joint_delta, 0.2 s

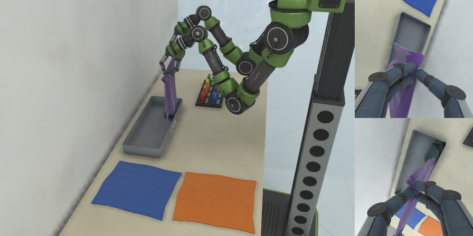R joints -3 25 119 26 -86 163, 633 -120 407, 32 20 -93, -78 -50 -38, 0, tips 0 -6 147, 12 8 147, -12 8 147. L joints -25 21 121 -39 -89 -155, 595 101 390, 35 13 -93, 87 31 38, 0, tips 0 11 146, 12 -6 147, -12 -7 147. Torso joints 718. Base. Camera 40 1419 1080, 30 -78 -55, -94 -34 -4

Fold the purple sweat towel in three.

R502501497500500496500t500518491i500487494m500487494 L500500497499501501500t500484493i500512495m500512495 B481553487
